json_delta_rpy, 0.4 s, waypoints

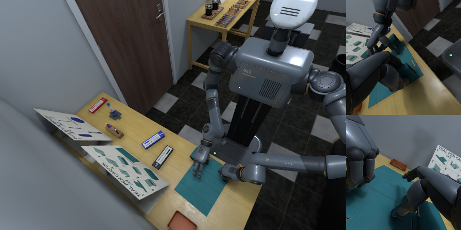R 494 -75 38, 37 19 -91, 93 -5 37, 96, tips 17 -9 122, 29 105 124, 6 107 125, -13 40 67. L 450 59 34, 8 5 -100, 2 100 5, 13, tips 16 -33 122, 25 -63 123, 6 -64 124, -14 -42 57. Base. Camera 791 51 1021, -43 -40 -81, -57 82 -10

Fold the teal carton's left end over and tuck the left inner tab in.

{"right": {"position": {"x": 2.7, "y": -1.1, "z": -10.2}, "rotation": {"roll": 0.2, "pitch": -1.6, "yaw": -0.8}, "thumb": {"thumb_x": 2.8, "thumb_y": 0.2, "thumb_z": 0.5}, "index": {"index_x": 0.0, "index_y": 1.9, "index_z": -0.2}, "middle": {"middle_x": 0.0, "middle_y": 0.1, "middle_z": 0.0}, "ring": {"ring_x": -0.1, "ring_y": -0.1, "ring_z": 0.0}}, "left": {"position": {"x": 2.1, "y": 0.9, "z": 0.1}, "rotation": {"roll": -0.1, "pitch": 0.0, "yaw": -0.1}, "grip": 0.00, "thumb": {"thumb_x": 1.0, "thumb_y": -9.6, "thumb_z": -1.9}, "index": {"index_x": -0.1, "index_y": 3.5, "index_z": -0.2}, "middle": {"middle_x": 0.0, "middle_y": 5.1, "middle_z": -1.0}, "ring": {"ring_x": 0.1, "ring_y": 0.1, "ring_z": 0.3}}}
